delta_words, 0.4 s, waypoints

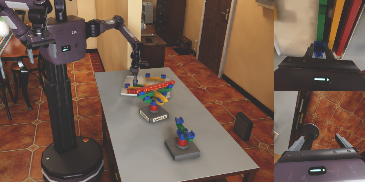R -455 481 1262, 1 100 0, -73 1 -68, 110. L 10 908 1922, 0 100 0, -10 0 -99, 37. Base. Camera 977, 1 46 89, 100 -2 0

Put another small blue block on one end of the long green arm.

R right 0 L right 1 down 9 tipaway 0 close 37 B500500500
